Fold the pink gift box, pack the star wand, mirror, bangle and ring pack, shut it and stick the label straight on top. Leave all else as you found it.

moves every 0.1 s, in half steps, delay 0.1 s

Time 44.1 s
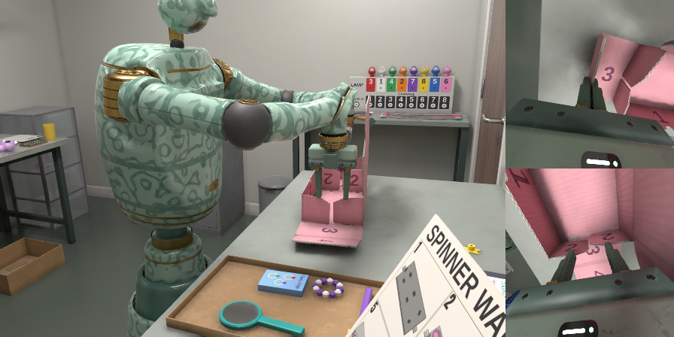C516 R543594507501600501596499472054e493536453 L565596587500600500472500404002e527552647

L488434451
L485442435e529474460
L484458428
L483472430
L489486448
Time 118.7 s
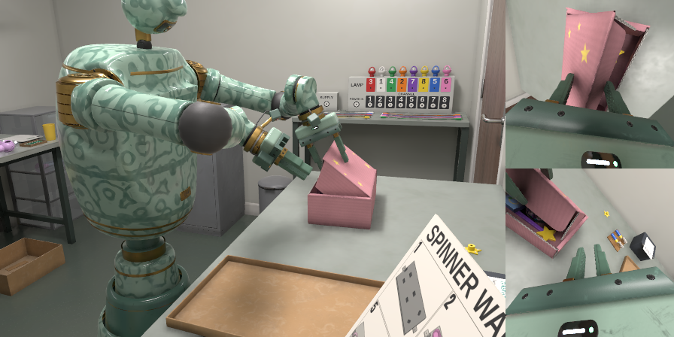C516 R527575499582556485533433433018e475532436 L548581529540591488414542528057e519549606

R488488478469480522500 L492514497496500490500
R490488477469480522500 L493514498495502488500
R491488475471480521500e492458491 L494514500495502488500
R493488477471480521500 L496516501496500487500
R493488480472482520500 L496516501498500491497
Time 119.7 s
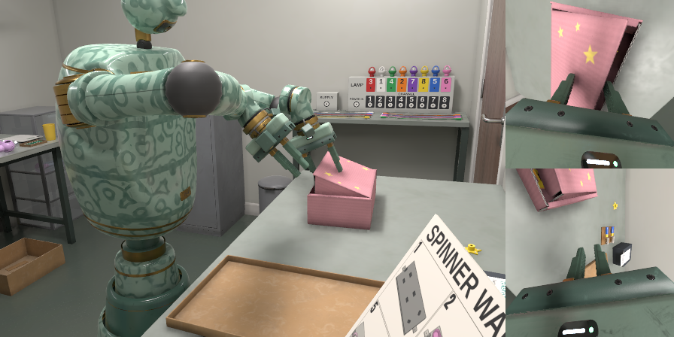C516 R523571489567571478568430478018e472516431 L544588530536593489412538528055e518552606

L491510502510500532521
L484514503508500527500
L477520504507500523533
L478522506505500514500
L483524505
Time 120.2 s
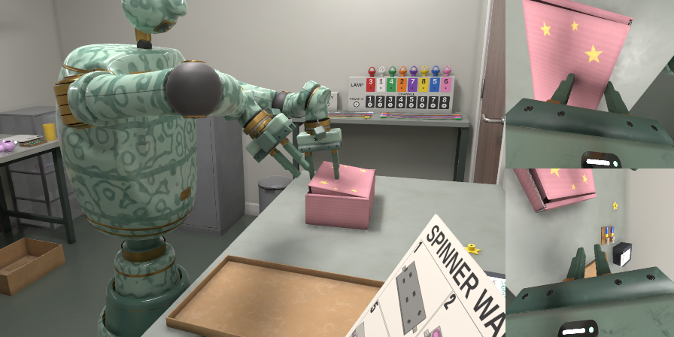C516 R523571489567571478567430478018e472516431 L541591531511599497405511530055e520549602

L490524504
L497516503
L500510503
hold
hold
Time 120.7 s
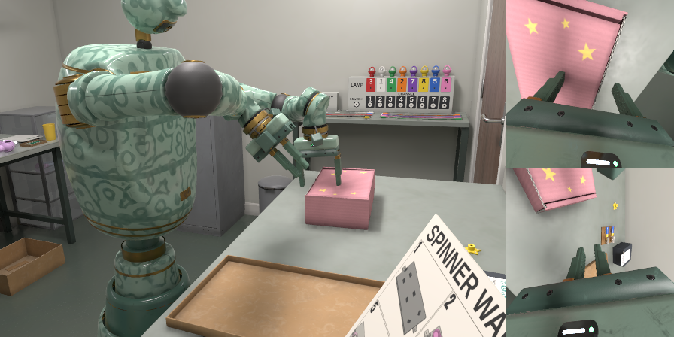C516 R523571489567571478567429478018e472516431 L539595531509600497405510531088e519551603

L501510501
L501512501
L500514503
hold
hold
hold
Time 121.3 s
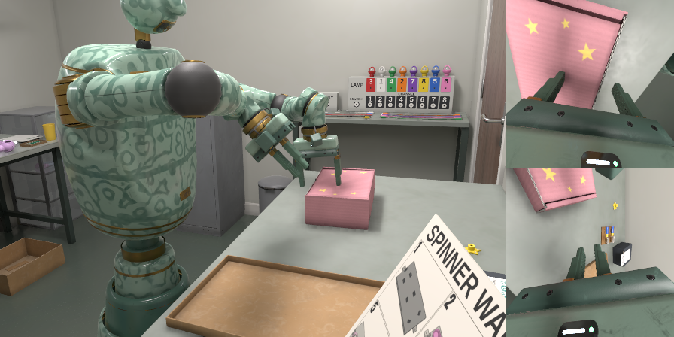C516 R523571489567571478567429478018e472516431 L539595531510599497405511531088e519551603

R512498457497502494514 L498466515501500504500
R522494413494506487500 L496422531501500504460e511450525
R523492394494508484500 L494416538499500501460
R523492388494508484500 L495436545496500498460
R526492385492508483500 L500454554495500497460
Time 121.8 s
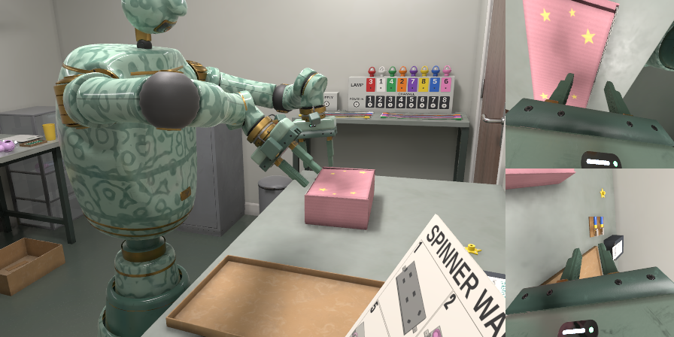C516 R527570471572564473560423478032e464519421 L538581538509599496405510530048e521544608

R527492384492508483500 L501466558495500497460
R526492382492508483500e433512455 L501470558495500497482
R526492382492508483500e437508463 L500470557493500495500
R530500390492508483500e452510473 L499474552493500495500
R537510400494506484500e470514484 L500478545496500498500
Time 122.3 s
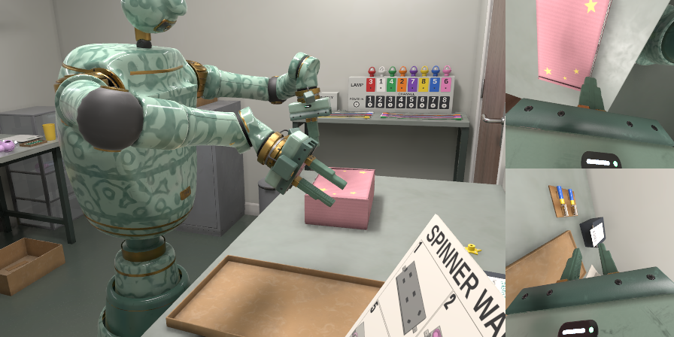C516 R535568438579549463545413480032e445523407 L538572553513599489406516529000e516539625

R548530419496504490500e495520497 L501484531497500500500
R560548435497504494500e521524511 L500488518497500500500
R568566450e538532522 L498496510
R569570463e548534529
R543546482e533522522 L500500500
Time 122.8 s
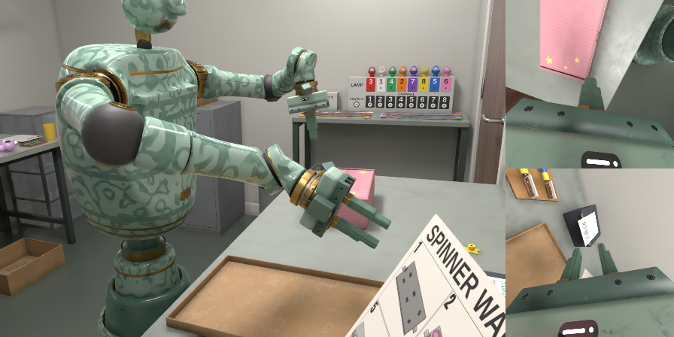C516 R551580418581543459538410481032e446529408 L538569560514598486406517529000e512537633

R514516498e512506508
hold
hold
hold
hold
